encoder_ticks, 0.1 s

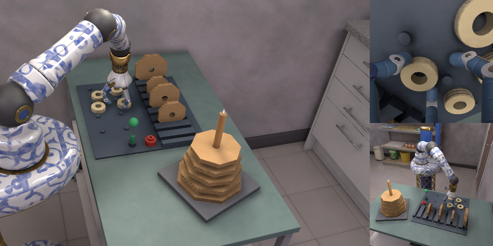R joints -29 66 25 75 -32 46 -41, 463 388 28, 0 0 -100, -25 97 0, 60, tips 0 -39 147, 32 18 146, -33 20 147. Torso joints 580. Base. Camera 43 -947 1091, 37 68 -63, 91 -39 11
1716,2804,2328,2900,1683,2566,1578,60,0,-39,147,32,18,146,-33,20,147,580,0,0,2048

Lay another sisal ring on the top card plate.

1725,2774,2332,2918,1694,2578,1587,40,0,-34,145,25,15,144,-25,14,145,580,0,0,2048
